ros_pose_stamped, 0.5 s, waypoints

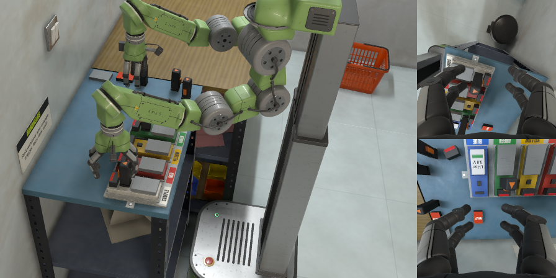R 481 6 191, 0 0 -100, 0 100 0, 54, tips 19 -35 146, 18 35 147, -18 35 147, -18 -34 147. L 441 407 164, 0 0 -100, 96 27 0, 76, tips 18 46 146, 18 -46 147, -18 -46 147, -18 46 147. Base. Camera 122 1393 1226, 5 -74 -67, -99 -14 9
right_pose: {position: {x: 0.4811, y: 0.0058, z: 0.1905}, orientation: {x: 0.000, y: -1.000, z: -0.002, w: 0.000}}
right_gripper: {position: 0.0542}
right_thumb: {thumb_x: 0.0188, thumb_y: -0.0353, thumb_z: 0.1465}
right_index: {index_x: 0.0184, index_y: 0.0349, index_z: 0.1465}
right_middle: {middle_x: -0.0184, middle_y: 0.0348, middle_z: 0.1465}
right_ring: {ring_x: -0.0184, ring_y: -0.0341, ring_z: 0.1466}
left_pose: {position: {x: 0.4413, y: 0.4071, z: 0.1638}, orientation: {x: 0.603, y: 0.798, z: -0.001, w: 0.002}}
left_gripper: {position: 0.0762}
left_thumb: {thumb_x: 0.0184, thumb_y: 0.0460, thumb_z: 0.1462}
left_index: {index_x: 0.0184, index_y: -0.0461, index_z: 0.1465}
left_middle: {middle_x: -0.0184, middle_y: -0.0461, middle_z: 0.1465}
left_ring: {ring_x: -0.0184, ring_y: 0.0462, ring_z: 0.1466}
base: {forward: 0.0000, left: 0.0000, turn_left: 0.000}

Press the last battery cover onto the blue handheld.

right_pose: {position: {x: 0.5889, y: -0.1180, z: 0.1205}, orientation: {x: -0.013, y: -1.000, z: -0.001, w: 0.000}}
right_gripper: {position: 0.0612}
right_thumb: {thumb_x: 0.0188, thumb_y: -0.0384, thumb_z: 0.1465}
right_index: {index_x: 0.0184, index_y: 0.0389, index_z: 0.1465}
right_middle: {middle_x: -0.0184, middle_y: 0.0388, middle_z: 0.1465}
right_ring: {ring_x: -0.0184, ring_y: -0.0381, ring_z: 0.1466}
left_pose: {position: {x: 0.3569, y: 0.5113, z: 0.1652}, orientation: {x: 0.468, y: 0.884, z: 0.001, w: -0.002}}
left_gripper: {position: 0.0768}
left_index: {index_x: 0.0184, index_y: -0.0467, index_z: 0.1464}
left_middle: {middle_x: -0.0184, middle_y: -0.0469, middle_z: 0.1465}
left_ring: {ring_x: -0.0184, ring_y: 0.0458, ring_z: 0.1465}
